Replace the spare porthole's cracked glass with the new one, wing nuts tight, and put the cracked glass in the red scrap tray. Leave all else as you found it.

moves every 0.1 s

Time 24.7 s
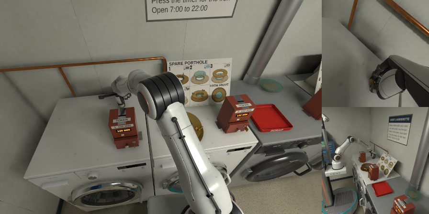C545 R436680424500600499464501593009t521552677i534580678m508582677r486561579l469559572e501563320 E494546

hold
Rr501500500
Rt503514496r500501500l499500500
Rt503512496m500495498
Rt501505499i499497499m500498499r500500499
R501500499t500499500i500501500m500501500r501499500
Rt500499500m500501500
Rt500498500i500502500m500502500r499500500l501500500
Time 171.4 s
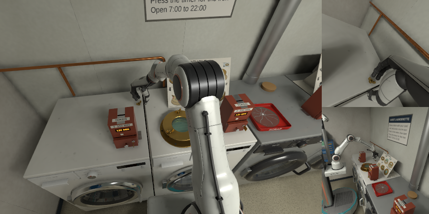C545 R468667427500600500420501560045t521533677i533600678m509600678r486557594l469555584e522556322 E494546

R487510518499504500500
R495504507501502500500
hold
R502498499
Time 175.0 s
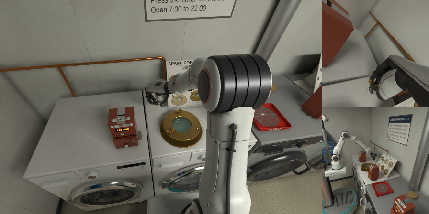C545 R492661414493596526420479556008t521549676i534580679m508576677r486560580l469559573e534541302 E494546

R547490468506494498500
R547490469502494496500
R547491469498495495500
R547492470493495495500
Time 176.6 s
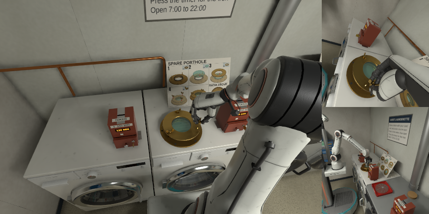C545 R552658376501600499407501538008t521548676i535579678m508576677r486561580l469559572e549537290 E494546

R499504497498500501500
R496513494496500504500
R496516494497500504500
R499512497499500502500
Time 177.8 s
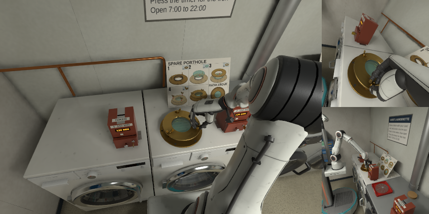C545 R551667374496600495414499552008t520549676i535578678m508576677r486561580l469559572e551538292 E494546

R500501499501515500500
hold
hold
R500500499t504513497
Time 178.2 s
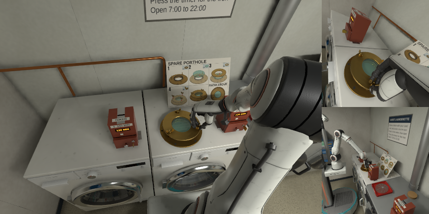C545 R551667375495600497422498562008t520549676i535578678m508576677r486561580l469559572e550537289 E494546

R499497499t502506499i499496499m500499500
R498494499t500499500i500501500m500500499
R495493497m500501500
R490494494t500499500i500502500m500502500
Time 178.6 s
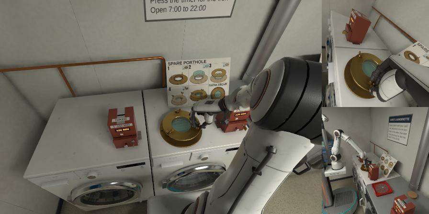C545 R550665374495600497422498562012t519545677i535579678m508578677r486561580l469559572e549536287 E494546

R483497494t501499499i500503500m500502500
R478499499t501498499i500504500m500503500
R476500511t501492499i500511500m500513500r500500504l501497503
R478500522t503489499i500515500m500517500r500499506l501497508
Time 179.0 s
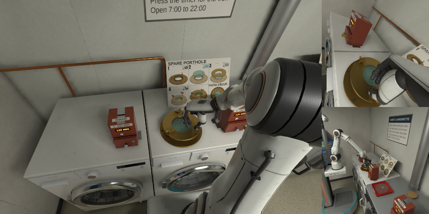C545 R541665376496600496422499562031t520536676i535588678m508587677r486561582l470557575e546535286 E494546

R496499531t502491499i499512500r500498505
R515499531t501495500m500507501r500497508l500499503
R531499514l500500502
R537500491t493501500r500498505l500500502
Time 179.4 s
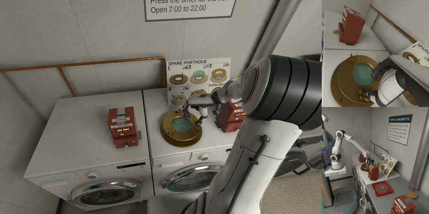C545 R547665384495600496422499563044t524533676i534597678m508597678r486557591l469556581e549538294 E494546

R523501470t494498501r500500503l500501504
R499500461t497497501l501500503
R475500474
R462500495t502501500
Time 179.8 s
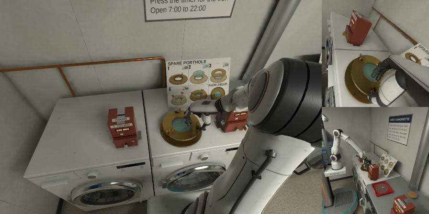C545 R544665374495600497422498563049t518527677i534597678m508597678r486557594l470556584e547536286 E494546

R471500520499500500500l500500501
R490499535t503505500
R516499532t502507500
R535500517t498507499
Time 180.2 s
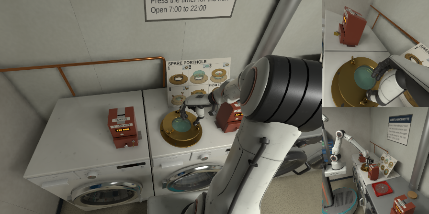C545 R543665385495600496422499563042t525534677i534597678m508598678r486558594l470556585e548538293 E494546

R537500491
R525500469t496499500
R499500462t498497501
R475500471t500496501
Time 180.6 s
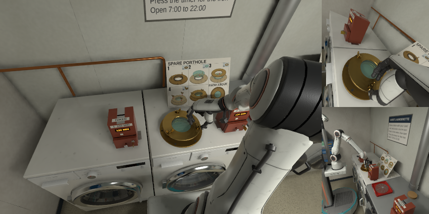C545 R548665375495600497422497563041t518535676i534597678m508598678r486558594l470556585e549537289 E494546

R464500495t502496501
R467500518
R489500534t503501500
R514499535t501504499
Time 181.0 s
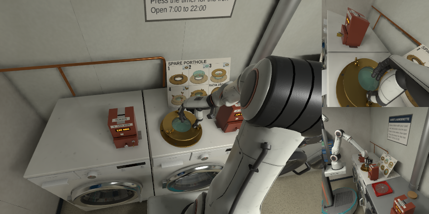C545 R540666382496600496422499563046t524530677i534597678m508598678r486558594l470556585e547537290 E494546

R533499517
R539500493t497502499
R524500470t497499500
R502500460t498497500
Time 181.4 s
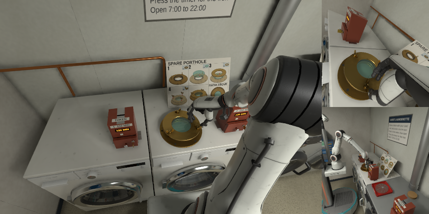C545 R551666378494600497422498563040t520536676i534597678m508598678r486558594l470556585e550538292 E494546

R476500472t500496501
R462500493
R468500518
R487500534t503502500
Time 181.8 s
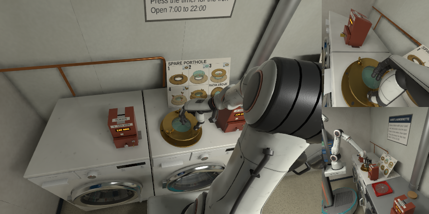C545 R539666378496600496422499563047t521529677i534597678m508598678r486558594l470556585e546536288 E494546

R513500533
R533499520t499504499
R537499493t497502499
R526500471t497499500
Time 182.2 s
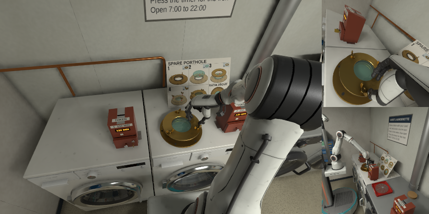C545 R550666382495600496422498563040t522536676i534597678m508598678r486558594l470556585e550539294 E494546

R501500464t498497501
R478500472t499497501
R470500489t501497500
R474500506t503499500
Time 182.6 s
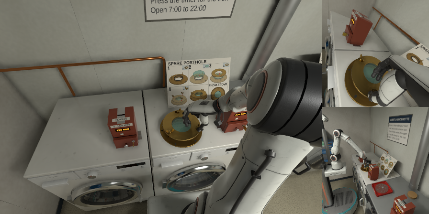C545 R543666374495600497422498563047t519529677i534597678m508598678r486558594l470556585e547536286 E494546

R485499515
R494499516t503504500
R500499513t501506499
R503499510t498508499
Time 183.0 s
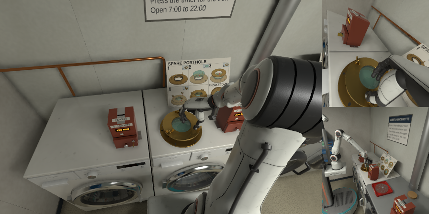C545 R540666380495600496422499563051t527526677i534597678m508598678r486558594l470556585e547537290 E494546

R503499507t495510499
Rt492511499
Rt489512498
Rt488513498
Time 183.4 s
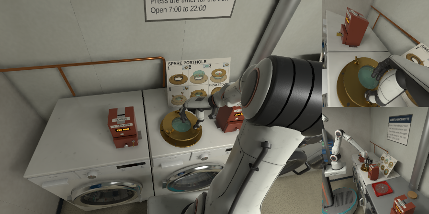C545 R540666380495600496423499563049t528527677i534597678m508598678r486558594l470556585e547537291 E494546

Rt487514498
R501499503t486514497
R500499498t485514497
R499497494t485515497
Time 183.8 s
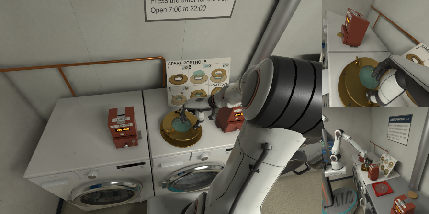C545 R540666379495600496423499564045t523531677i534597678m508598678r486558594l470556585e547537290 E494546

R500491494t487514497
R501484496t490511497
R501476498503499500500
R501471500506499500500t495504498
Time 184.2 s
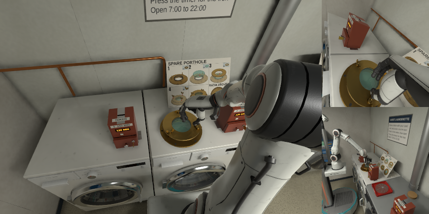C545 R540659377495600499423496563034t512542674i534597678m508598678r486558594l470556585e545535284 E494546

R502464501511499500500t502497501
R502460500514499499500t508493502
R501457500515500499500t508494502
R501458501515500500500t505497501
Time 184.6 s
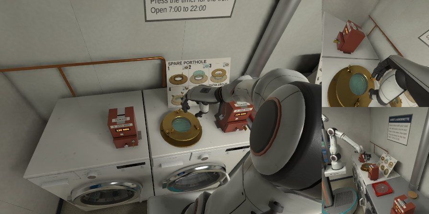C545 R540641379496598520422484561040t520537676i534597678m508598678r486558594l470556585e539532269 E494546

R502464503512500500500
R501471503508500500500
R500484502504499500500
hold
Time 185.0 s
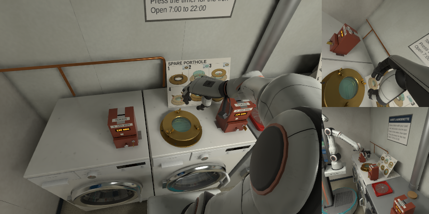C545 R541631381496595531422478558040t521536676i534597678m508598678r486558594l470556585e536532260 E494546

R501500500
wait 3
R500500500
R499500500
R499500500
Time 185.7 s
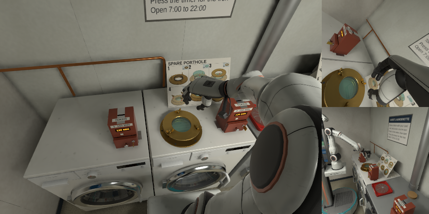C545 R541631381496595531422478558040t521536676i534597678m508598678r486558594l470556585e536532260 E494546

R500500500
hold
hold
hold
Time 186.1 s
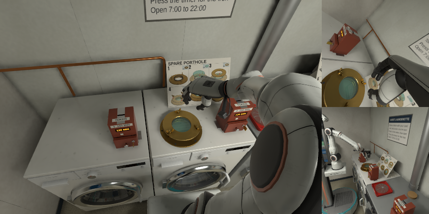C545 R541631381496595531422478558040t521536676i534597678m508598678r486558594l470556585e536532260 E494546

hold
hold
hold
hold
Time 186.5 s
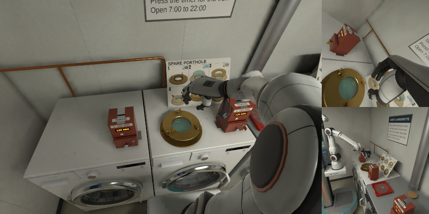C545 R541631381496595531422478558040t521536676i534597678m508598678r486558594l470556585e536532260 E494546

done
